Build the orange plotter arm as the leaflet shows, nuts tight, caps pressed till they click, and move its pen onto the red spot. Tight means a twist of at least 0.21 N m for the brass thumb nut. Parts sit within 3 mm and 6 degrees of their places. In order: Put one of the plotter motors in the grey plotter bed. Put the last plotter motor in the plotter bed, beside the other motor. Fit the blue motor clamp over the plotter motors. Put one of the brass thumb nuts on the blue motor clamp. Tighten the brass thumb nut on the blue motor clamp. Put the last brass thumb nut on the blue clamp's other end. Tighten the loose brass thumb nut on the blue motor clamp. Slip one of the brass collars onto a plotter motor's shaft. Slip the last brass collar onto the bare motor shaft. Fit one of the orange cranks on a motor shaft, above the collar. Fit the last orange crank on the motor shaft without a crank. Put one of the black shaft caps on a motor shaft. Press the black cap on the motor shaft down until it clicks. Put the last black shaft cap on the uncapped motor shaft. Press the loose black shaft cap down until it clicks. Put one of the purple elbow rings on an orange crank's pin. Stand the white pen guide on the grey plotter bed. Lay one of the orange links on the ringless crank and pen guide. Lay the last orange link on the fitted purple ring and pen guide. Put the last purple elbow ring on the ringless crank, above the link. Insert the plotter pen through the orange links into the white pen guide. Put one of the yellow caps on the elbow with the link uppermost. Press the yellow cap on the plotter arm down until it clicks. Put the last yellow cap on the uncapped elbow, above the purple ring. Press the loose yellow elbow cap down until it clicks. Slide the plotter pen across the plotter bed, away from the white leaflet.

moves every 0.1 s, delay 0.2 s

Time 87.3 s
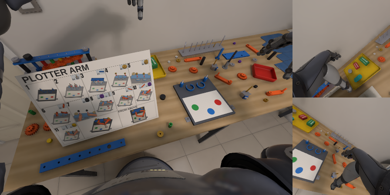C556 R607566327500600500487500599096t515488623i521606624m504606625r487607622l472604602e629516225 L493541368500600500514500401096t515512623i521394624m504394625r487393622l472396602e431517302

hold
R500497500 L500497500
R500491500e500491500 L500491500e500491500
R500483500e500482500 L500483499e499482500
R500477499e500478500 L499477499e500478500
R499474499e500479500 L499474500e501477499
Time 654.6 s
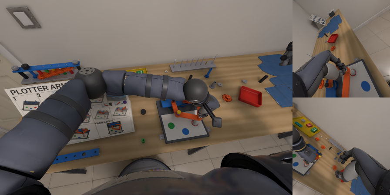C556 R595551306500600500480500598030t516524624i524569626m507570625r490540566l478539559e634568253 L562619306500600499405500468000t515461624i524450626m506444625r490457556l478458551e459568306

Lt500496499i500501500m500503499
Lt500499500i500499500m499500500
Lt500501500i500498500m500498500
Lt500502500i500496501m500497500
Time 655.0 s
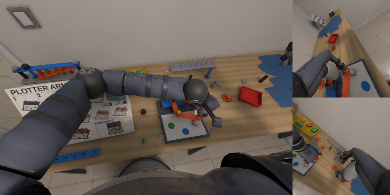C556 R595551306500600500480500598030t516524624i524569626m507570625r490540566l478539559e634568253 L562619306500600499405500468000t515461624i524450626m506444625r490457556l478458551e459568306

Lt500503500i501494501m500496500
Lt500508500i501486500m500492500r500501502l500501501
Lt500511500i500478498m500487500r500500504l500502504
Li500484499m500491500r500501505l500501503
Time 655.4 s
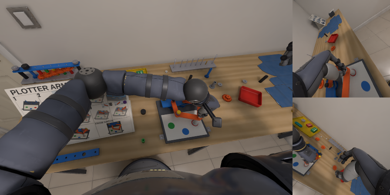C556 R595551306500600500480500598030t516524624i524569626m507570625r490540566l478539559e634568253 L562619306500600499405500468004t515464624i523450626m506441625r490457556l478458551e459568306

Li500492500m500497500r500501503l501501505
Lr500503504l501501504
Ll501501504
Lr500501503l500500502
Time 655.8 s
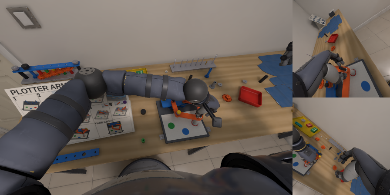C556 R595551306500600500480500598030t516524624i524569626m507570625r490540566l478539559e634568253 L562619306500600499405500468029t515474624i524431625m506430625r490458561l478460555e459568306

L499498500r500500502l500500502
L499496500r500500502l500500501
L500491500
L500484500
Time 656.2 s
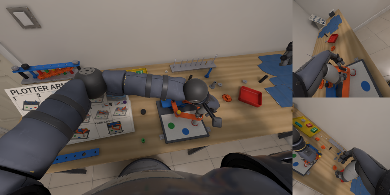C556 R595551306500600500480500598030t516524624i524569626m507570625r490540566l478539559e634568253 L562619306500600499405500468029t515475624i524432626m506431625r490460564l479461559e458568306

L500477500
L500473500
L500475499e500489502
L500481499e501494501
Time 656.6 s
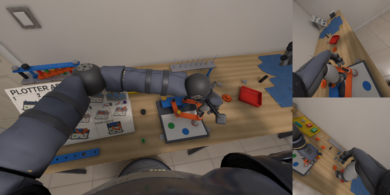C556 R595551306500600500480500598030t516524624i524569626m507570625r490540566l478539559e634568253 L562612306500600499405500468029t515475624i524432626m506431625r490460566l479461560e458564307

L499489500
hold
hold
L500500500
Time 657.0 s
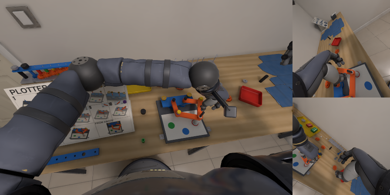C556 R595550306500600500480500598030t516524624i524569626m507570625r490540566l478539559e634568253 L562603306500600499405500468029t515475624i524432626m506431625r490460566l479461560e459559308

hold
L500500500
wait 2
L494495501500499500500t500508500i500492500m500492500
L487490503500497500500t500516500i500484500m500484500e486484504
L474483506500495500500t500523500i500477500m500477500e476476505
L461478508500494500500t500526500i500474500m500474500e462477505
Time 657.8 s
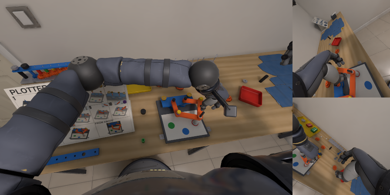C556 R595551306500600500480500598030t516524624i524569626m507570625r490540566l478539559e634568253 L561603306500600499405500468031t515476625i524430626m506430625r490460566l479461560e458559308

L452476509500492500500t501523498i500481499m500478500e456470502
L448476510500491500500i500490499e453469498
L448475511500491500500i500495498
L450477510499492501500
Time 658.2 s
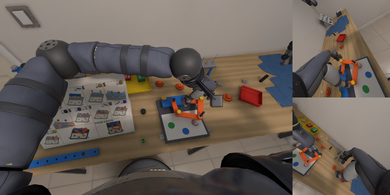C556 R595550306500600500480500598030t516524624i524569626m507570625r490540566l478539559e635567253 L545593310500600500409500458092t515506624i524399626m506400626r490460566l479461560e442547310

L457482509499493501500i500497499
L467488507500494501500
L481495504
L492500502500499500500
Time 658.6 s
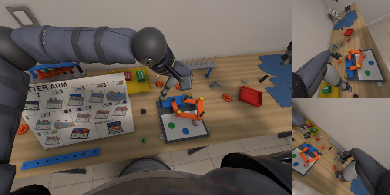C556 R595550306500600500480500598030t516524624i524569626m507570625r490540566l478539559e635568253 L524584314501600500415500447096t515512623i524394624m506394626r490460566l479461560e422540306

hold
hold
L500500500
hold
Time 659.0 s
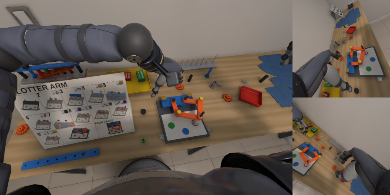C556 R595551306500600500480500598030t516524624i524569626m507570625r490540566l478539559e634568253 L518583315501600500417501445096t516512623i524394624m506394626r490460566l479461560e417540305

hold
hold
hold
hold
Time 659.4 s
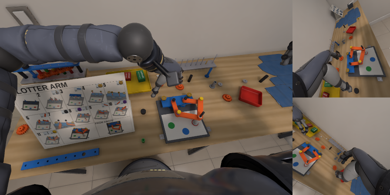C556 R595550306500600500480500598030t516524624i524569626m507570625r490540566l478539559e635568253 L518583315500600500417500445096t516512623i524394624m506394626r490460566l479461560e417539305

hold
hold
hold
hold
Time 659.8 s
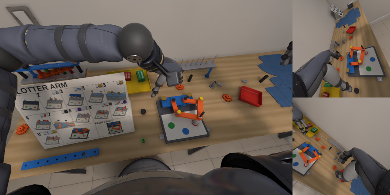C556 R595551306500600500480500598030t516524624i524569626m507570625r490540566l478539559e634568253 L518583315500600500417500445096t516512623i524394624m506394626r490460566l479461560e417539305

done
